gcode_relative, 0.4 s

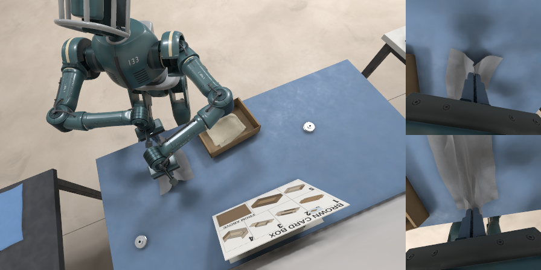R 347 107 909, 0 0 -100, 46 -89 0, 2. L 507 188 911, 1 -1 -100, 46 -89 1, 2. Base. Camera 724 438 1776, -41 -12 -90, -5 99 -11

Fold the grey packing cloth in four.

T1 G91 G1 X-7.8 Y15.1 Z31.1 A0.0 B0.0 C0.0 S4.3
T2 G91 G1 X-7.3 Y15.6 Z31.4 A0.0 B0.0 C0.0 S4.1
